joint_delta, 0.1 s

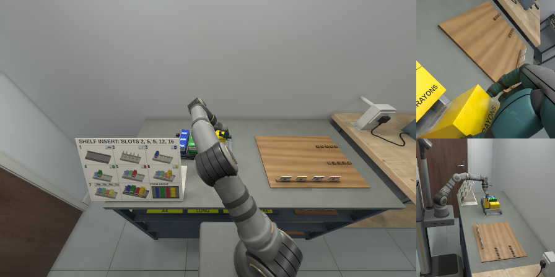R joints -46 49 -41 64 -6 87 107, 533 97 155, 0 0 -100, -5 -100 0, 36, tips 13 5 105, 13 70 105, 6 38 53. Torso joints 558. Base. Head 0 46. Camera 21 160 682, 70 0 -72, 0 -100 0

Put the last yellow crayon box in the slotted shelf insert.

R518526506472509503502485t501517499i501484498m500500500 B500500500
